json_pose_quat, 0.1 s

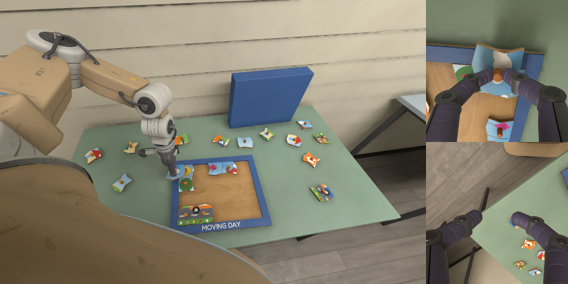R 321 -289 326, 0 0 -100, 0 100 0, 33, tips 0 -25 146, 0 25 146. L 272 328 72, -1 0 -100, 72 70 0, 7, tips 0 13 147, 0 -11 147. Base. Head 31 52. Camera 85 40 628, 53 32 -78, 52 -85 0
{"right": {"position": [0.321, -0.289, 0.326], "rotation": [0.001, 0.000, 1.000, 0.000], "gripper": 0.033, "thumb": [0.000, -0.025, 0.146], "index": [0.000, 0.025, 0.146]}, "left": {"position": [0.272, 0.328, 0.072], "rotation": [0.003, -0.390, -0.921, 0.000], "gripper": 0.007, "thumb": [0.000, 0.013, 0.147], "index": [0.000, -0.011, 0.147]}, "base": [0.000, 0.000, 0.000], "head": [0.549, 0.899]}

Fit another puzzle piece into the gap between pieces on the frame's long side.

{"right": {"position": [0.321, -0.290, 0.326], "rotation": [0.000, 0.000, 1.000, 0.001], "gripper": 0.034, "index": [0.000, 0.025, 0.147]}, "left": {"position": [0.319, 0.282, 0.071], "rotation": [0.002, -0.385, -0.923, -0.001], "gripper": 0.000, "thumb": [0.000, 0.007, 0.144], "index": [0.000, -0.001, 0.144]}, "head": [0.548, 0.899]}
